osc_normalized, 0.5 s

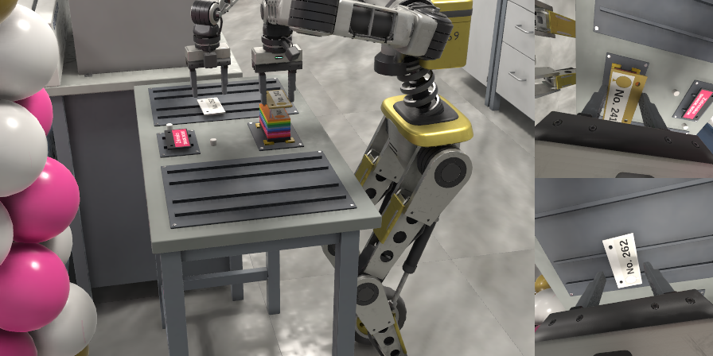R 466 -197 54, 0 0 -100, -100 -6 0, 67. L 331 33 109, 0 0 -100, 100 -1 0, 55. Base. Camera 678 1692 765, -17 -87 -46, -98 20 -1

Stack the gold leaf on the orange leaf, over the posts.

[-0.012, -0.001, -0.176, 0.000, 0.000, 0.000, -0.22, 0.001, -0.124, -0.052, 0.000, 0.000, 0.000, 0.11, 0.000, 0.000, 0.000]
